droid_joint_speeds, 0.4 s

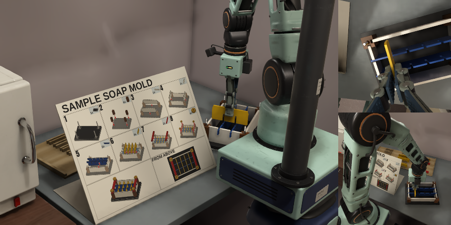R joints 29 18 -2 132 0 30 -53, 327 -178 117, -1 -1 -100, 38 -92 1, 3. Torso joints 427. Base. Camera -543 996 796, 62 -65 -43, -71 -70 3

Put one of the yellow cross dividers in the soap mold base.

[0.00, 0.01, 0.00, 0.00, 0.00, -0.02, 0.00, 1.00, 0.000, 0.000, 0.000, 0.000]
